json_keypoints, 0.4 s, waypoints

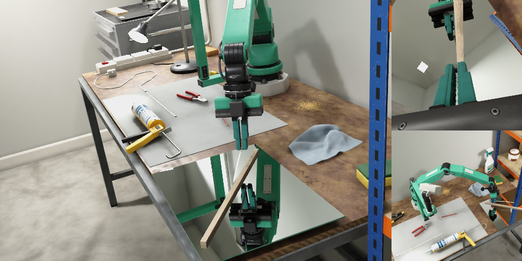R 536 -367 87, 18 -12 -98, 56 83 0, 5. Camera 1461 -786 579, -87 29 -40, 37 92 -14
{"arm": {"points": [514.4, -352.1, 204.4, 528.7, -377.1, 87.3, 542.6, -356.3, 87.2]}}

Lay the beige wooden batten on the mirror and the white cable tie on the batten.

{"arm": {"points": [543.1, -368.9, 179.9, 560.6, -392.7, 63.2, 574.2, -378.1, 64.0]}}
